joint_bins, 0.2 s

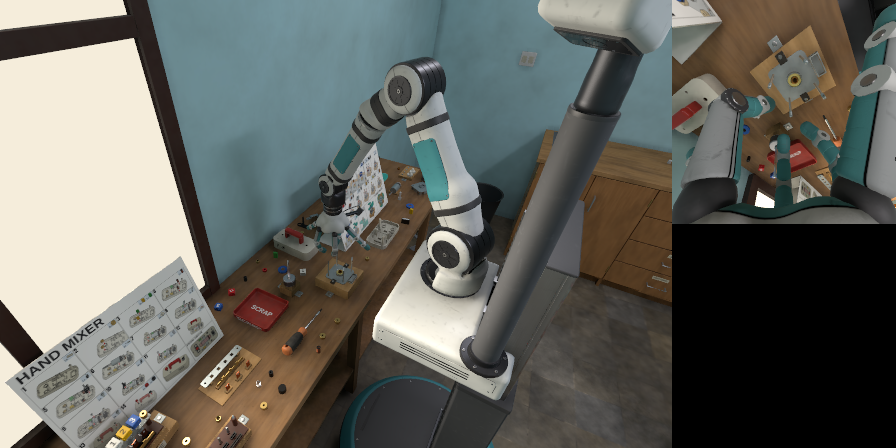R joints 15 24 125 0 30 -108, 465 -111 162, 0 0 -100, -5 100 0, 44, tips 0 -31 146, 113 -37 129, 18 24 146, -18 24 146, -113 -37 129. Torso joints 742. Base. Camera -12 688 958, 40 -69 -60, -86 -51 2

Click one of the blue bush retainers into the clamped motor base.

122 137 112 129 136 191 76 128 128 128 128 128 128 128 128 128 128 128 128 128 128 128 128 128 128 128
